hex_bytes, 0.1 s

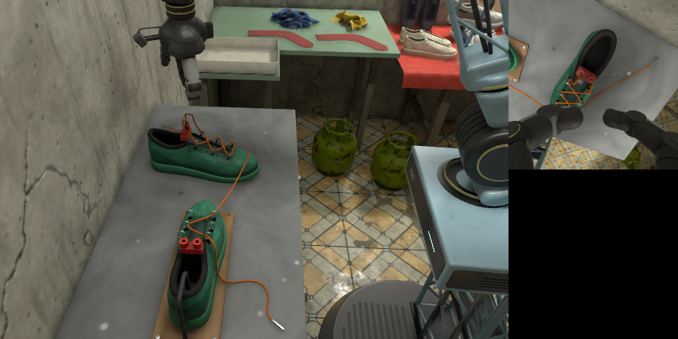R -149 479 841, -1 100 4, -34 -4 94, 22, tips 0 -24 158, 30 125 157, 0 21 160, -30 124 157. Camera 701, 1 65 76, 100 -1 0

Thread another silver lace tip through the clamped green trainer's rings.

84891C8C48187ED9ECDA4800800800800800800800800800800800800
